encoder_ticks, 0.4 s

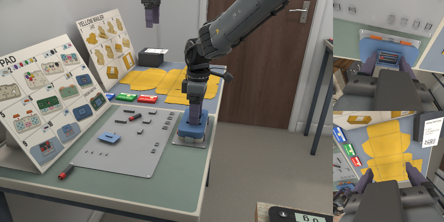R joints -9 -7 13 111 -25 -102 10, 370 -268 257, 0 0 -100, 0 -100 0, 94. L joints -28 29 -43 97 1 -58 49, 106 171 54, 1 1 -100, 0 -100 -1, 64. Torso joints 743. Base. Camera 9 964 470, 21 -87 -45, -97 -24 0
1951,1963,2200,3314,1761,884,2165,94,1731,2375,1563,3155,2061,1387,2602,64,743,0,0,2048

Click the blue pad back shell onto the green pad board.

1952,1963,2200,3313,1761,884,2166,94,1728,2376,1575,3156,2048,1390,2605,58,743,0,0,2048
